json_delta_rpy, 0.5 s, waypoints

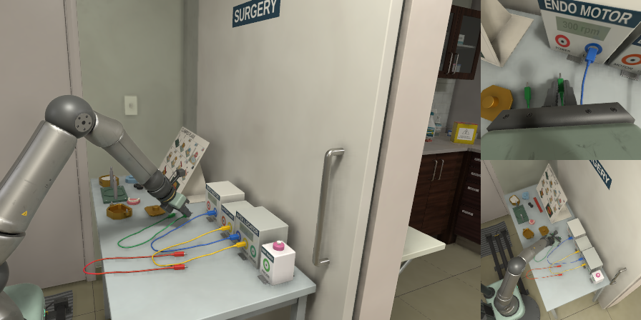R 597 310 44, 62 27 -74, 40 -92 0, 11. Camera 232 -765 549, 46 85 -25, 88 -46 5

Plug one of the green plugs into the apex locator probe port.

{"arm": {"position": {"x": 7.9, "y": -85.4, "z": 66.7}, "rotation": {"roll": -0.2, "pitch": 0.1, "yaw": -7.6}, "grip": 0.00}}
